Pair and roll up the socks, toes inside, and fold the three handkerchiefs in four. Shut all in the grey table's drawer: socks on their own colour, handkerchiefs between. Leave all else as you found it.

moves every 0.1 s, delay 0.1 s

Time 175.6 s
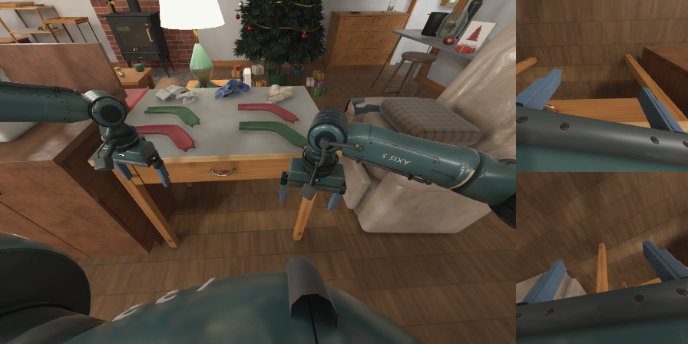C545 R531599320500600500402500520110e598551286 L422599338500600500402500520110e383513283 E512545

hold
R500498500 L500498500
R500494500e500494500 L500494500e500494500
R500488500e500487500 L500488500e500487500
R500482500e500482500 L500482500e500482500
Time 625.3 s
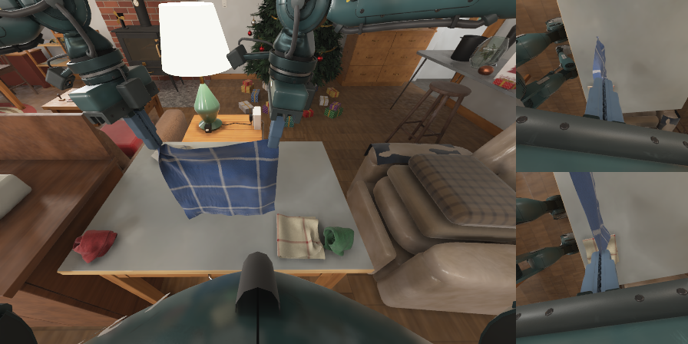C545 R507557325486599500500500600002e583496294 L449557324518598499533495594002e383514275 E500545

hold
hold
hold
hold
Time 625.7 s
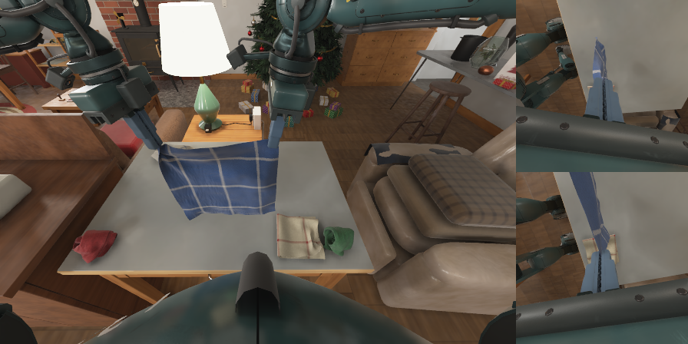C545 R507557325486599500500500600002e583496294 L449557324518598500533495594002e383514275 E500545

hold
hold
hold
hold
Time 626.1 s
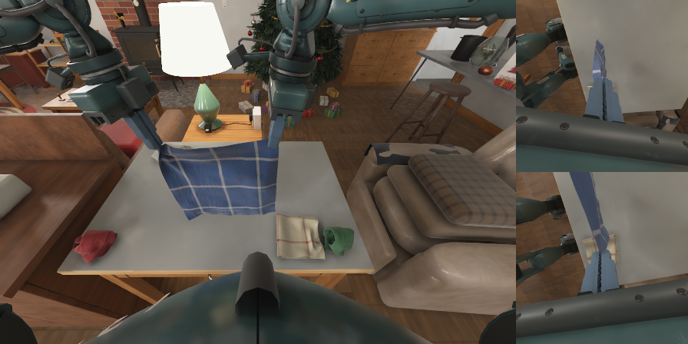C545 R507557325486599500500500600002e583496294 L449557324518598500533495594002e383514275 E500545

hold
R499502495 L498502496501501500500
R497503490 L497504493
R496504486 L496504490500502500500
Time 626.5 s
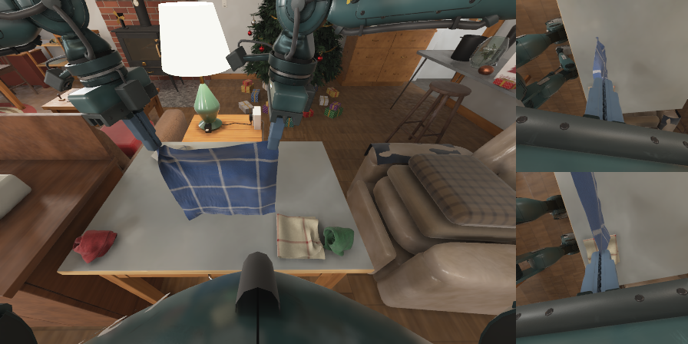C545 R507557323486599500500500600002e583496294 L449558322518598500533494594002e382514274 E500545

R496504484 L495504488500502500500
R495505482 L494506486500502500500
R495506480 L494506485500502500500
R494506479 L494506484500502500500
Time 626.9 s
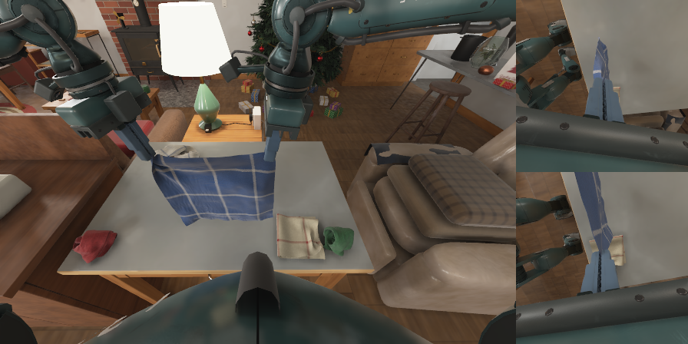C545 R505559317486599500500500600002e583495293 L446560317518598500536494593002e379516271 E500545

R494506480 L494507484500502500500
R495507481 L494507485500502500500
R495507482 L495508487500502500500
R496507484 L496508488500502500500
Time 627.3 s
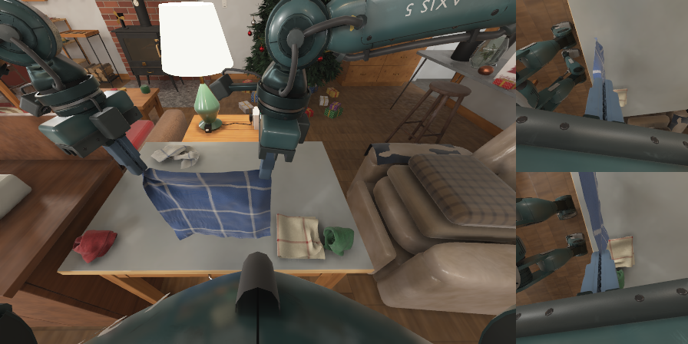C545 R503562308487599500501500600002e582494292 L444563311518598500539493592002e376519266 E500545

R496508487e496496499 L496509490500502500500
R497509490 L497509493
R499509494 L498509496
R500509497 L499510498
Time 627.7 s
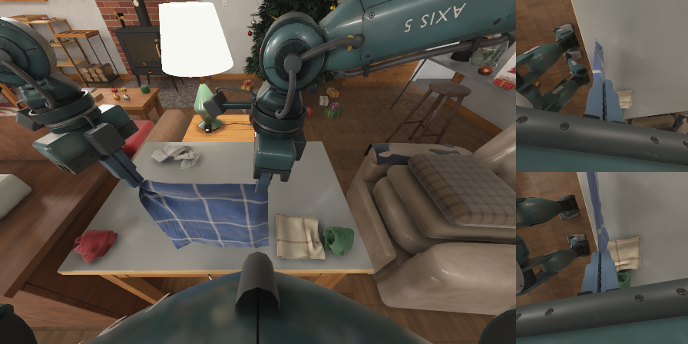C545 R501566303487599500500500600002e581493292 L443567307518598499541493591002e373522263 E500545

R500510499 L500511500
R500512501 L500511501
R500513502 L499512501e500500499
R500513501 L500514501
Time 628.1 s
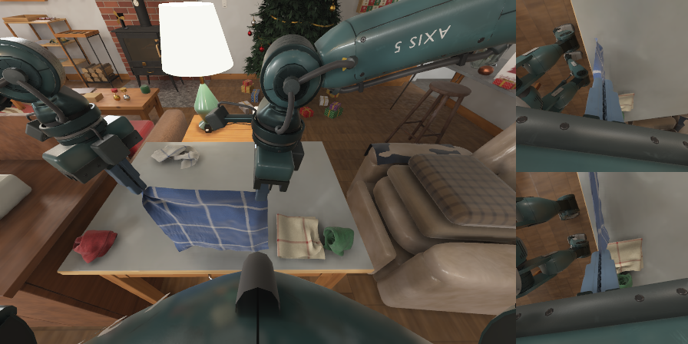C545 R501571303486599500501500600002e580494293 L442572307518598499541493591002e373523262 E500545

R500514501 L500514502
R500515504 L500514504
R500515507 L499515507501500501500
R501516511 L500517511
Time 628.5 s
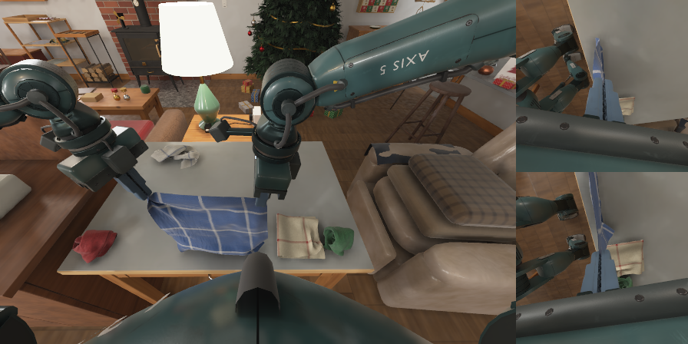C545 R501577304487599500501500600002e579497295 L442578308518598499541493591002e373524263 E500545

R500517515e496508507 L500517514
R500518519e495509507 L500518517
R500518521501499500500 L500519520
R500519523 L500519522
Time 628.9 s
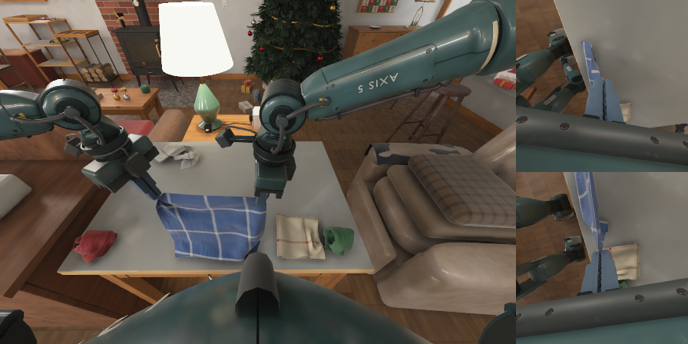C545 R501585312486599500500500600002e577502299 L442587316517598500541493591002e375526268 E500545

R500519524 L500518523
R501519525 L499518523
R501518525 L499518524
R501517524 L500517523
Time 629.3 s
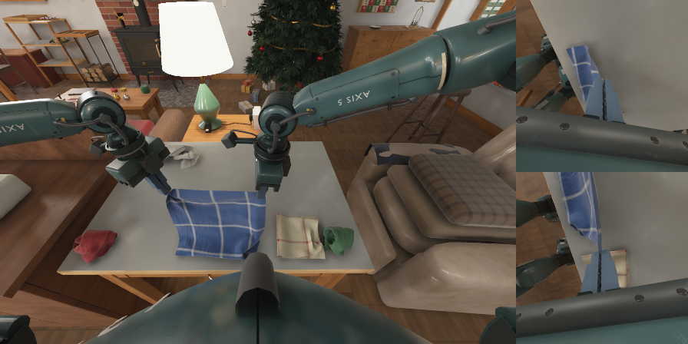C545 R501593322486599500500500600002e575508302 L442594325517598500541493591002e378527273 E500545

R500517523 L500517522
R500517523 L500517521
R500517523 L500516520e510502513
R500517524501500500500 L500516521501500500500
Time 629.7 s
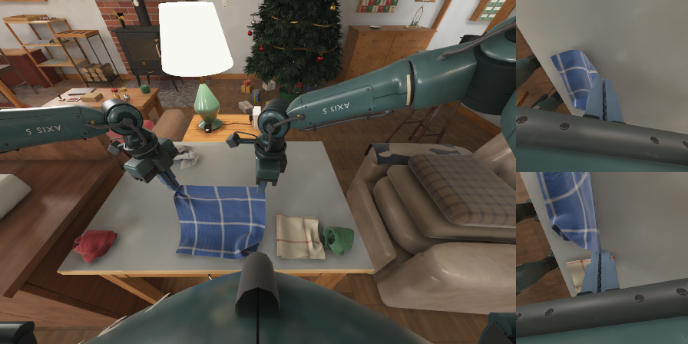C545 R501601333486599500500500600002e572517306 L442602335518598500541493591002e384530282 E500545

R500517525502500500500 L500517523502500500500
R500517526 L500518524502500500500
R500517527502500500500 L500517524502500500500
R500517527502500500500e488514504 L500517524502500500500
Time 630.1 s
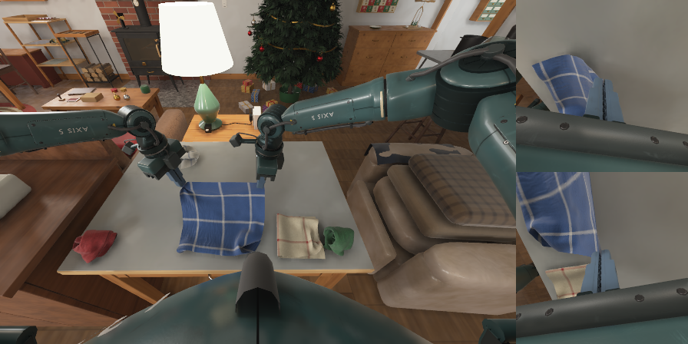C545 R501608345486599502500498600002e568525309 L442610346518598502541491591002e389533288 E500545

R501517527503500500500 L500517524502500500500
R500516526503500500500 L500516523503500500500
R500515525 L500515522503500500500
R500514524502500500500 L499514521
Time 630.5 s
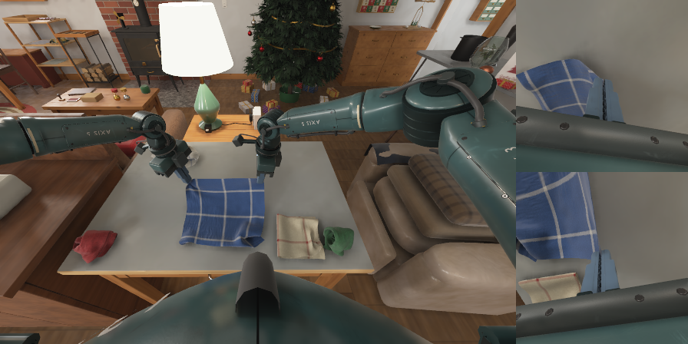C545 R501615355486599504500496600002e564530310 L442616355518598505541488591002e393537292 E500545

R500514522503500500500 L499514520502500500500
R500512520 L500512518
R500510517502500500500 L500510515502500500500
R500508514 L500509512502500500500
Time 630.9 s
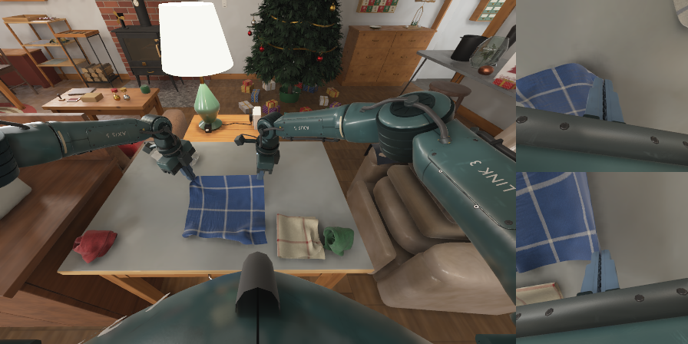C545 R501621364486599507500493600002e558538311 L442622363518598507541486590002e399542296 E500545

R500506511502500500500 L500507509
R500504506 L500503505
hold
R500500500
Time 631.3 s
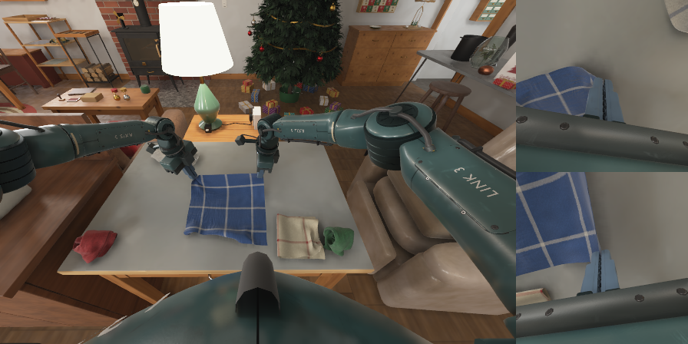C545 R501623368486599509500491600002e555542310 L442624366518598508541485590002e402544298 E500545

L500500500
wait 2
R500500503501500500500 L500501504501500501500
R500501507502500500500 L499501508502500501500
R500502510503500499500 L499502511502500500500
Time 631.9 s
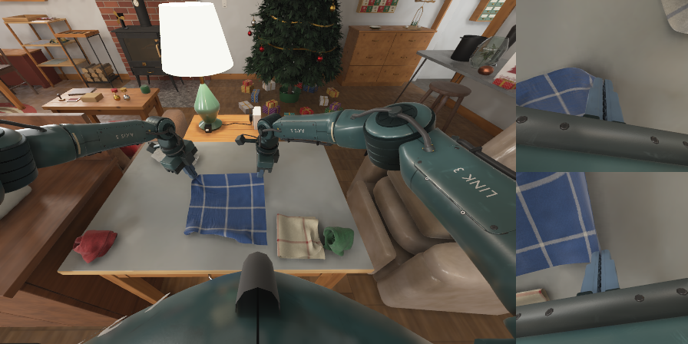C545 R501623369486599510500490600002e555542310 L442624368517598509541484590002e403544299 E500545

R500502512504500499500 L499502513503500500500
R500502513504500500500 L499502514503500500500
R499502513504500500500 L500502514503500500500
R499502513504500500500 L500503514503500500500
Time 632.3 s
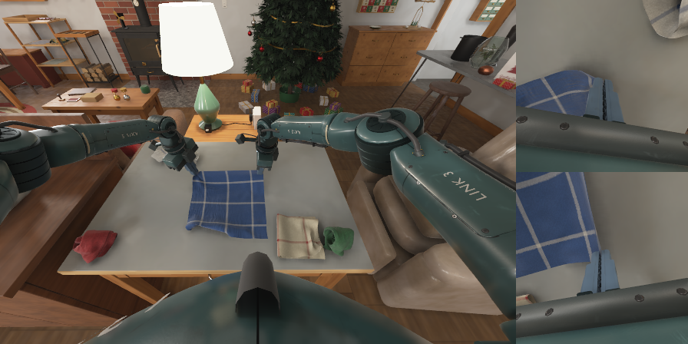C545 R501624374486598515500485599002e552544310 L442625373518598513541481589002e406546300 E500545

R499502511504500500500 L499502513503500500500
R499502509504500500500 L499502510503500500500
R500501507 L499501507
L500501504
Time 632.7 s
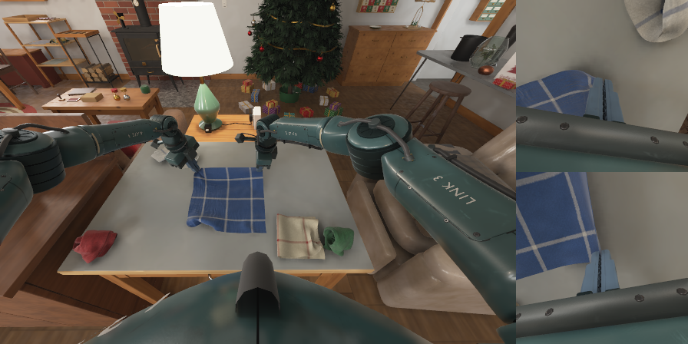C545 R501625378486597520500480598002e549546310 L442626378518597517541477588002e409548302 E500545

R500500501
hold
hold
hold
R501501503502500500500 L501500503502500500500
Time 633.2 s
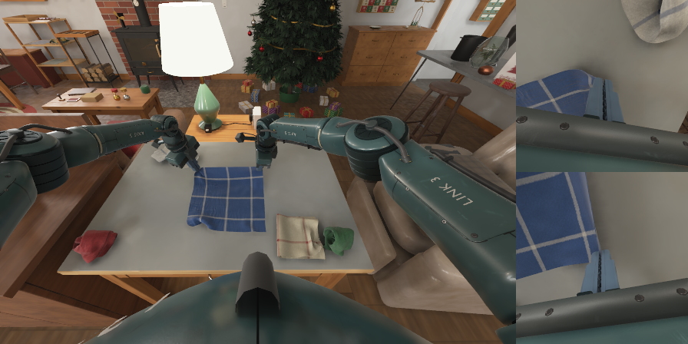C545 R501625379486597520500480598002e548547309 L442626379518597517541477588002e410548302 E500545

R503501506504500500500 L502500506503500500500
R504501509506500500500 L504501508504500500500
R504500510506500500500 L505501510505500500500
R505501511507500500500 L504501510506500500500
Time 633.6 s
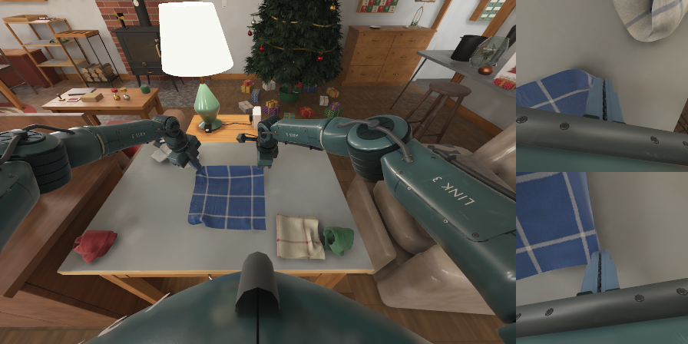C545 R502625382486596526500473596002e549547310 L443627382518596521541473587002e411549302 E500545

R505501511507500500500 L504501510506500500500
R504501510507500500500 L505501510506500500500
R503501509506500500500 L504501509506500500500
R503501508505500500500 L503501507505500500500
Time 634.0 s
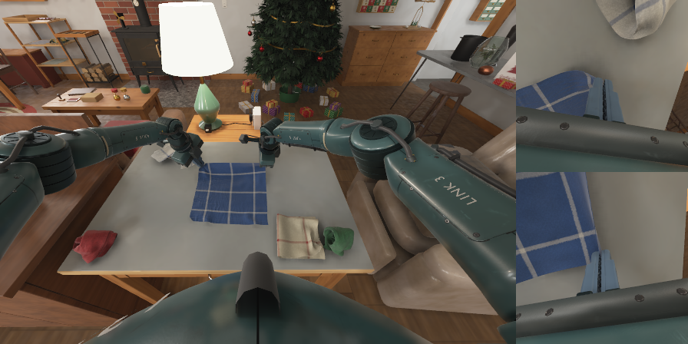C545 R504626386486592536500464593002e551547310 L445627386518594530541465584002e412550303 E500545

R503500507504500500500 L502501506503500500500
R502500504
hold
hold
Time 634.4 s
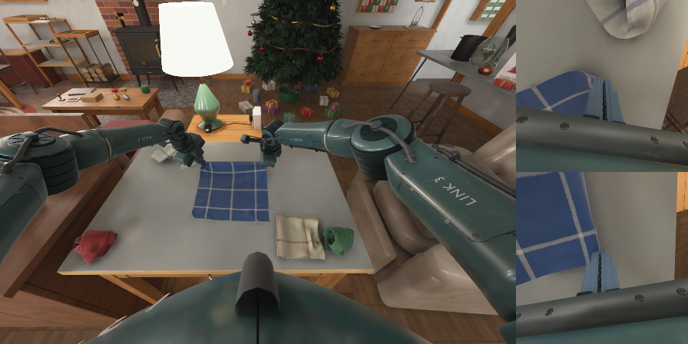C545 R505626389487591540500460591002e551547310 L446627388518593533541462583002e413550303 E500545

hold
L500500500
R500497497 L500497498
R501491492 L501491493
R502485487499500501500 L501484489499500500500
R501481483498500500500 L501480486498500500500
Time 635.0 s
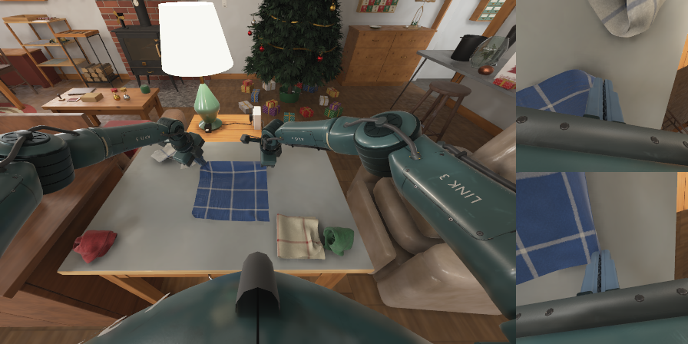C545 R505623386486591540500460591002e555542310 L446625386518593533541462583002e409547302 E500545

R501480481498500500500e518478500 L501479484
R501480479498500500500e519479499 L501479483499500500500e485480494
R501483479 L501482482498500500500
R502488480 L502487483
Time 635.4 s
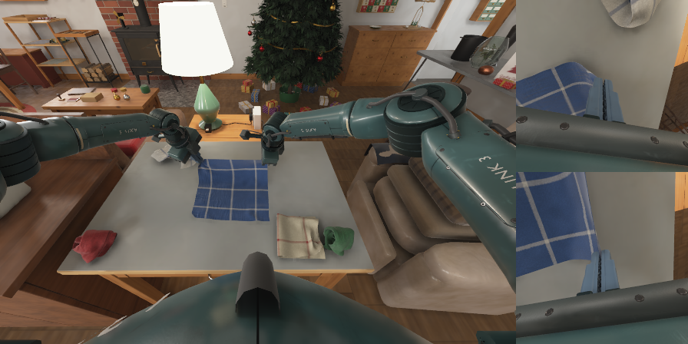C545 R505615378486591538500462592002e563532310 L446616379518593531541464584002e403539299 E500545

R502494481499500500500 L501494483
R501497483 L501497484
R501500483 L501500484
R501501483e510497498 L501500485501500500500
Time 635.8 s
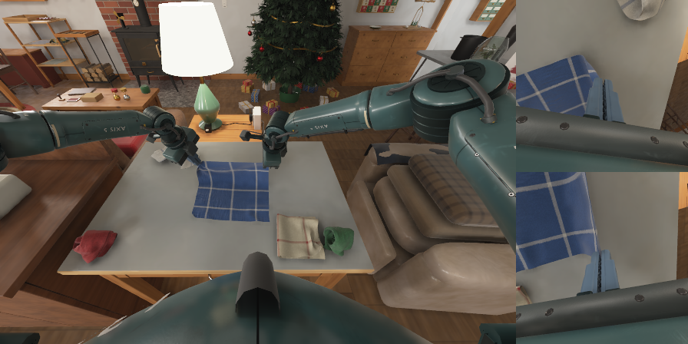C545 R506612371486592537500462593002e566527309 L447613372518594530541465584002e399536296 E500545

R501501484501500500500e512500498 L501500484
R501501484 L502501484
R501500484501500500500 L501501484501500500500
R500501484 L501501484
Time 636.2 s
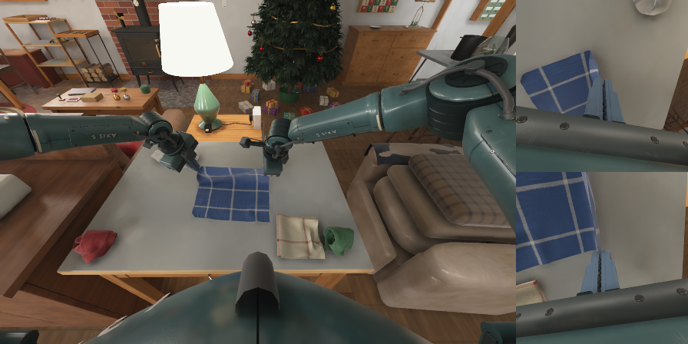C545 R506612364486591538500461592002e570526309 L447613365518593531541464584002e394535293 E500545

R500501485501500500500 L500501484501500500500
R501501485 L501501485501500500500
R501502485501500500500 L501502485501500500500
R501504485e509505499 L500504485501500500500
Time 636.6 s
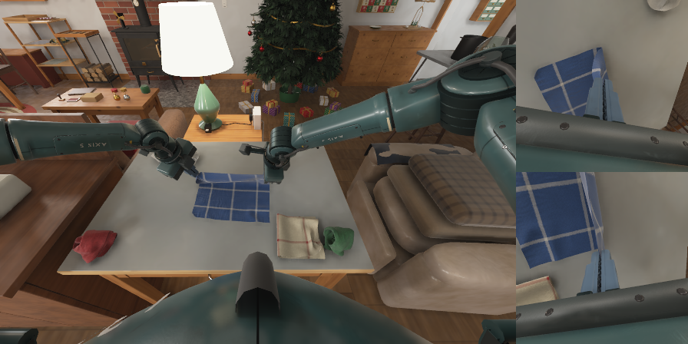C545 R507613357486591540500460592002e572524308 L448613358518593533541462583002e391534289 E500545

R500506484501500500500e509511500 L500506485501500500500
R500508484 L501508485501500500500
R500509485501500500500 L500510485501500500500
R501511485501500500500 L500511485501500500500
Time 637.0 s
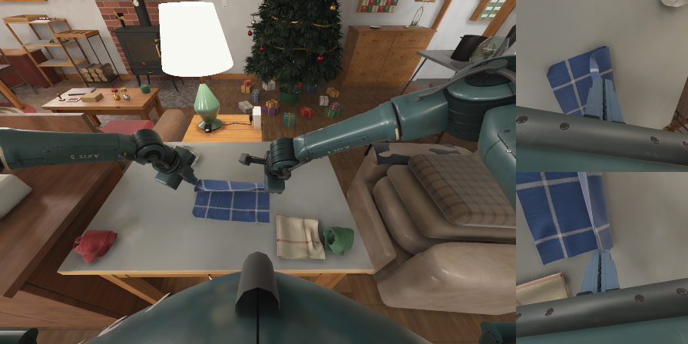C545 R507615350486590541500459591002e575526308 L448616352518592535541461583002e387534287 E500545

R501513485501500500500 L500513485501500500500
R500513486501500500500 L500513486e496503496
R500513487501500500500 L500513488501500500500e498504498
R501513489e500505501 L500512490e498505498
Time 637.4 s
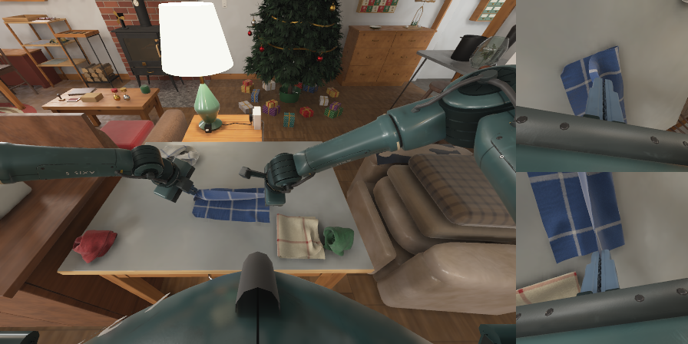C545 R507621343486589543500457590002e576530308 L448622345518591536541460582002e385537284 E500545

R501513490e499507501 L500513490
R500512490 L500512491
R500513491 L500513491
R500513492 L500513492
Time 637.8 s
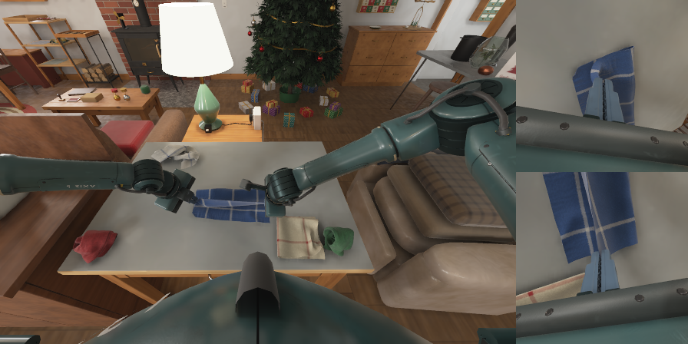C545 R507626339486589543500456590002e575533308 L448627341518591537540459582002e385539284 E500545

R500513492 L500514492
R500513493 L500512493
R501511494 L500511494
R501509496 L500509496
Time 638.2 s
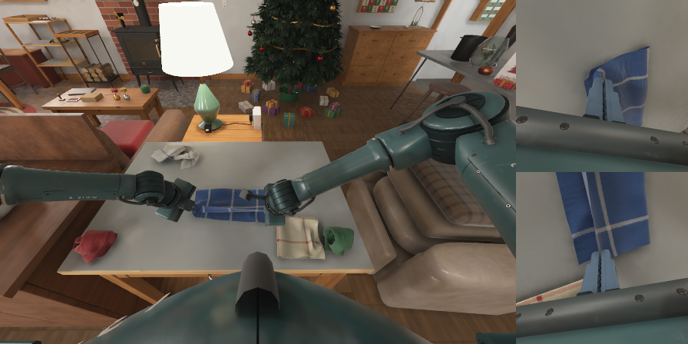C545 R507632336486589543500456590002e575539309 L448633337518591537540459582002e384544283 E500545

R500506497 L500506497
R500502499
hold
L500501500
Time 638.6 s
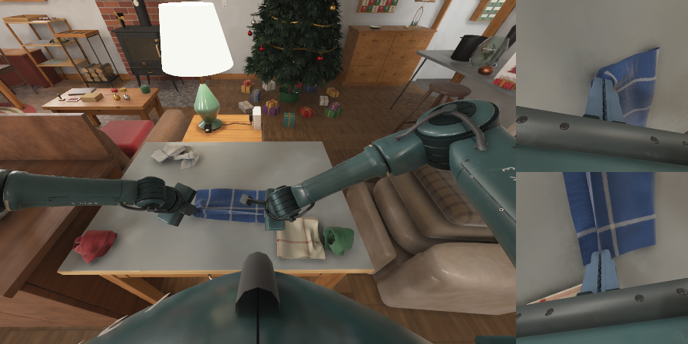C545 R508634335486589543500456590002e575540309 L448635336518591537540459582002e384544283 E500545

hold
R500500500500500500516 L500501500500500500516
L499500500
hold
hold
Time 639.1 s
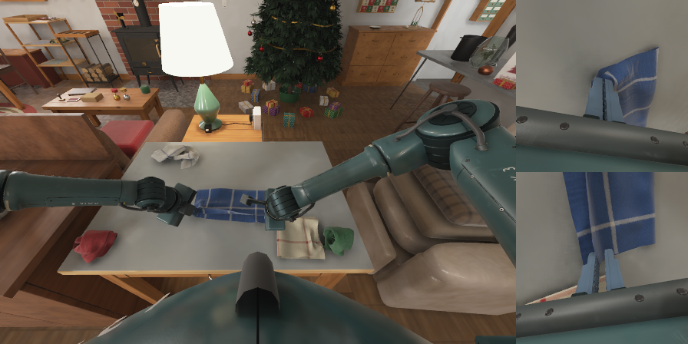C545 R508634335486589543500456590018e575540309 L448635336518591537540459582002e384545283 E500545

hold
hold
hold
hold
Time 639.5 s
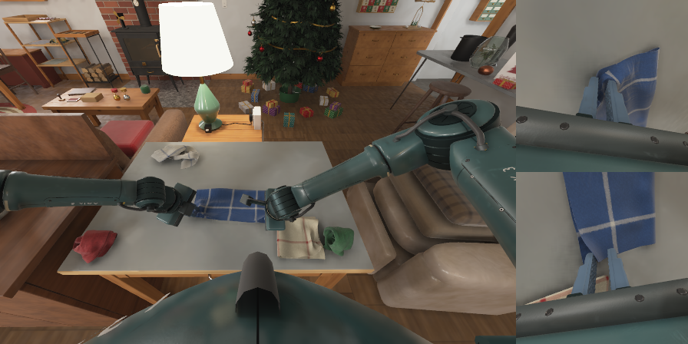C545 R508634335486589543500456590018e575540309 L448635336518591537540459582018e384545283 E500545

hold
L499500500
hold
L498500500
R500500499 L498500499
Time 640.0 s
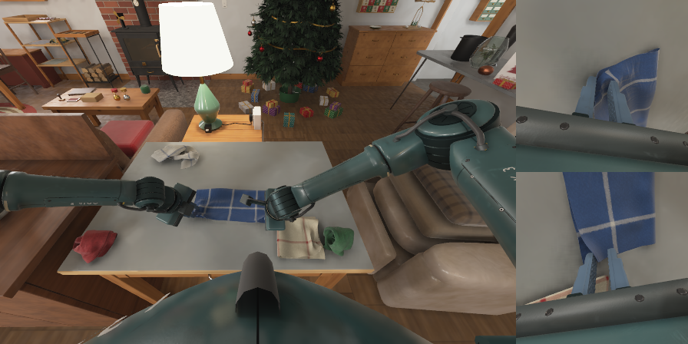C545 R508634335486589543500456590018e575540309 L448635336518591537540459582018e384545282 E500545

R500499497 L498500498
R500498495 L498499496
R500497494 L497498494
R500497493 L497497494
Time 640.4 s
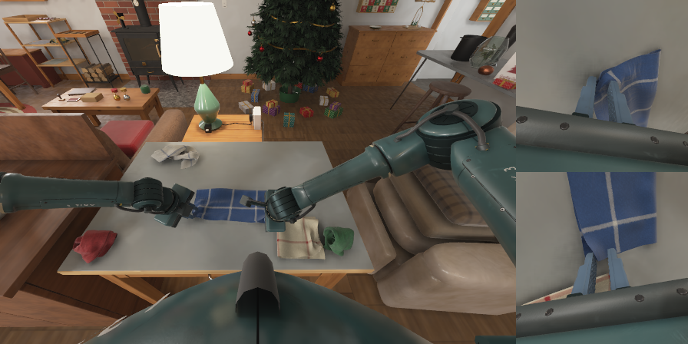C545 R507634333486589543500456590018e575540309 L447635335518591537540459582018e383544281 E500545

R500496493 L497496494
R500494495 L497493495
R500491496e500492501 L498490496
R500487497 L498486497
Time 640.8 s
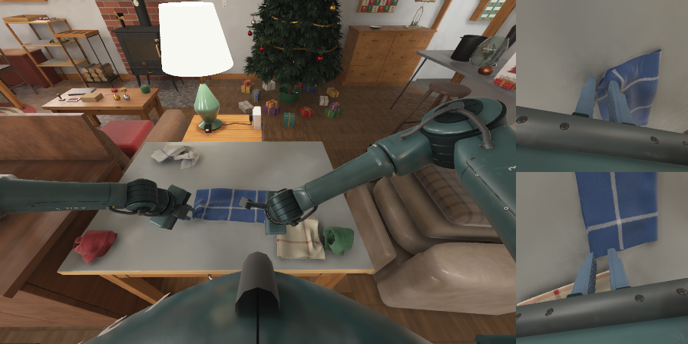C545 R507631330486589543500456590018e576539308 L445632332518591537540459582018e381544279 E500545

R500484497 L497483497
R501482498 L497483497
R500482499 L499486499
R501483500 L499492500500501501500
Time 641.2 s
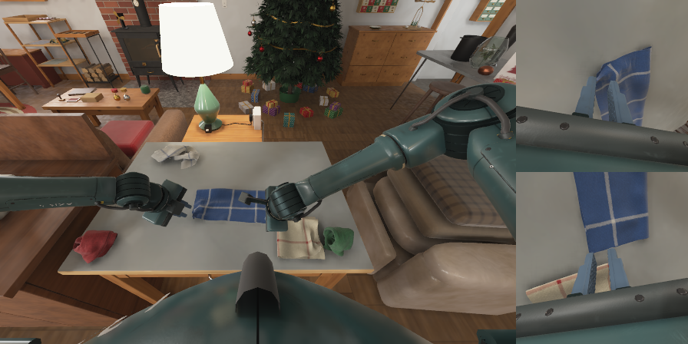C545 R508624329486589543500456590018e577534308 L444625331518591537540459582018e379541276 E500545

R502484500 L500496501499502501500
R506484502499500500500e508484496 L500499501498503500500
R509484503497500501500e512483494 L500500503498506501500e503495504
R513484503496499502500e518484491 L500501504498508501500
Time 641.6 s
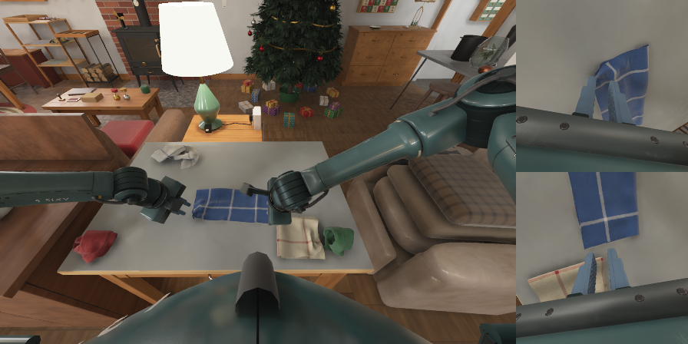C545 R510617330486590542500457590018e580528307 L444624332518592534544461581018e378539275 E500545

R516483504496499502500 L501500505497509502500
R519483505495499502500 L501500505496511502500
R521483506495499502500 L501500507496513503500
R523484507494499502500e528492484 L500501507496514503500e508494512
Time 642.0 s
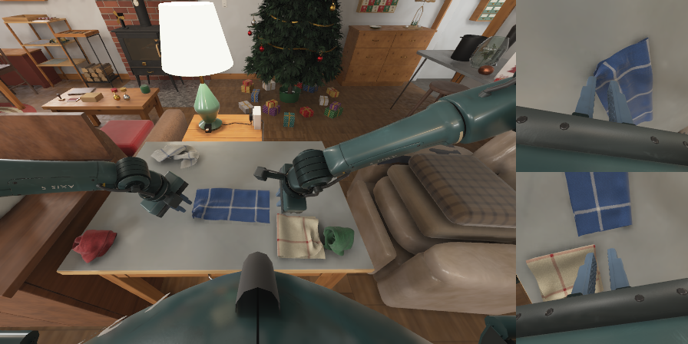C545 R517609331482592536500464593018e589521302 L444623334520594527557466575018e380537278 E500545

R525484507494499502500e530500483 L500501507496515504500
R527484507494499503500e530502481 L500501508496516505500
R528484507493498503500 L501501508496517505500
R529484508493498503500 L501500509496517505500
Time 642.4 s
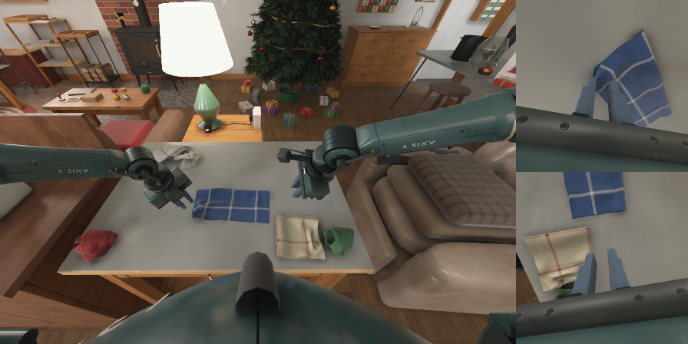C545 R529601335477594525499474597018e604520292 L445624338519597515577476559018e386535285 E500545

R528484508493498503500 L501500508496517505500
R529485508493498502500 L501501508496517505500
R529486508493497502500 L500501508497517506500
R527487508493497503500 L500500508498517506500
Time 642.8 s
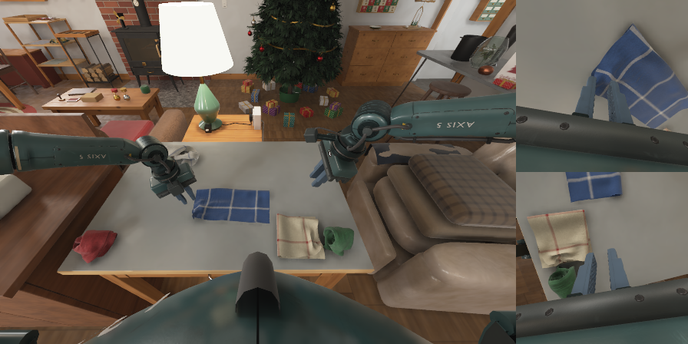C545 R542595338473595514497484599018e613521285 L445625341514599505591485538018e391535290 E500545

R526488507493498502500 L501500508498516506500
R525488506494498502500 L500501508498515506500
R523489506494498502500 L500501507499514505500
R521491506495498502500 L500500506499512504500
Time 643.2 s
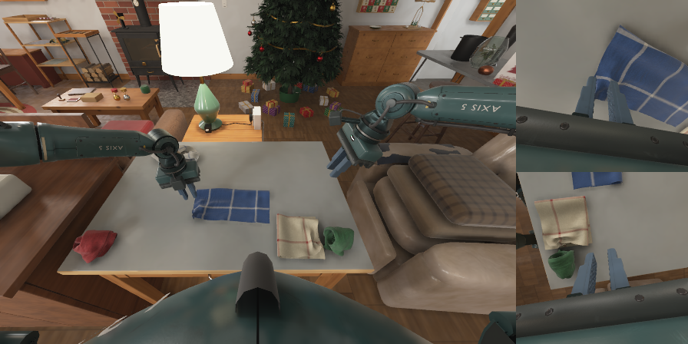C545 R552590341469595505494492600018e616522282 L445625344507600501598493519018e396536294 E500545

R518492505496498501500 L500500505499511504500
R516493504496499501500 L501501505500509504500
R513493503497499501500 L501501504500507503500
R508495502498499501500 L500500502500505502500
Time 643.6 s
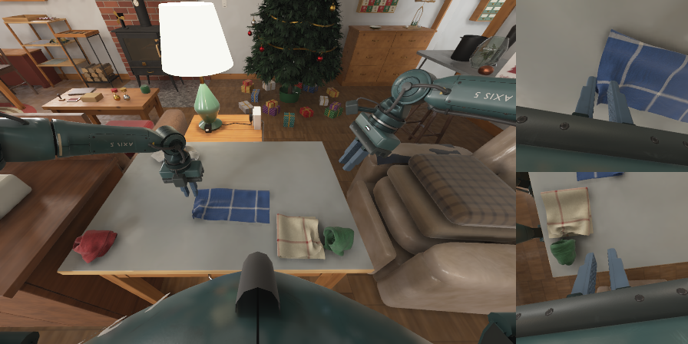C545 R559586343466594498492499600018e617523281 L445625347501600499600499503018e400536297 E500545

hold
hold
hold
hold
L501504500500500499515
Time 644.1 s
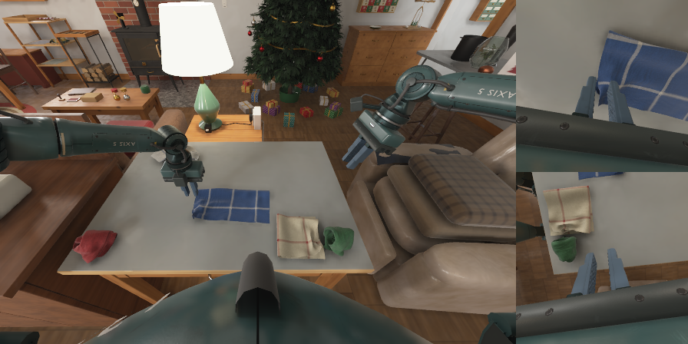C545 R560585343466594497491500600018e617524281 L445625347500600499600500500018e401536297 E500545

L501509500500500498500
L502512500500500498500
L502513500500500498500
L503514499500500497500
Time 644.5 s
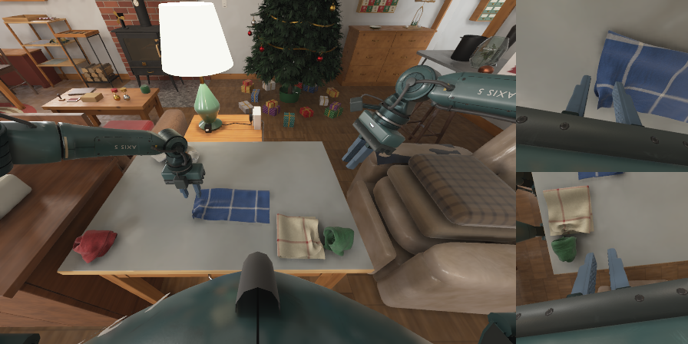C545 R560585343466594497491500600018e617523281 L446628347502600499600498500033e401538298 E500545

L503514500e502507501
Re499497500 L502513500500500498500e504505501
L501512500
L500510499
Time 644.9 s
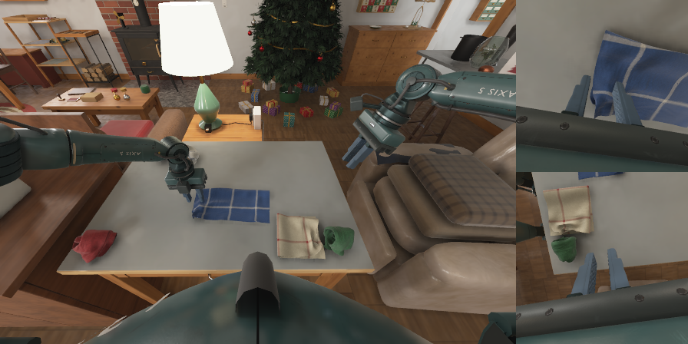C545 R560585343466594497491500600018e617523281 L447634347505600499600495500033e402541298 E500545

L500509500
L500506500
L500504500
L500503500
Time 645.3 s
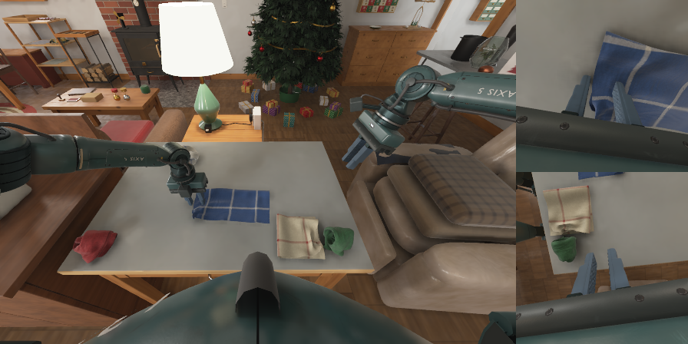C545 R560585343466594497491500600018e617523281 L447638347506600499600494500033e403543298 E500545

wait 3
L500502500
hold
hold
L500502500500500499496
hold
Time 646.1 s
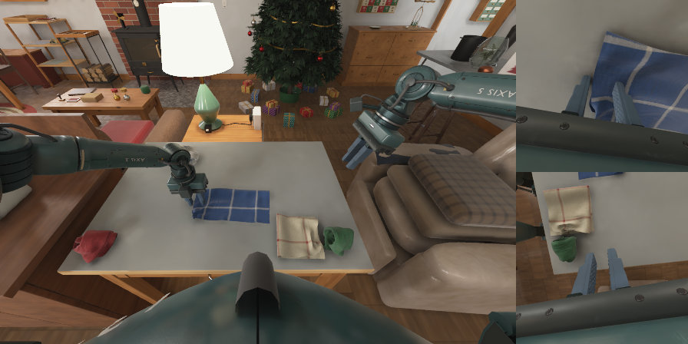C545 R560585343466594497491500600018e617523281 L447638347505600499600495500033e403544299 E500545

L501502500500500499496
hold
L502502500500500500496
hold
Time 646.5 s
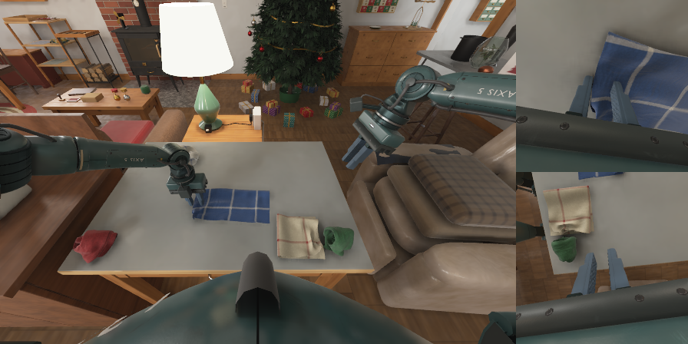C545 R560585343466594497491500600018e617523281 L446638347506600499600494501027e402544299 E500545

L502502499500501499496
hold
L501502499500500499496
hold
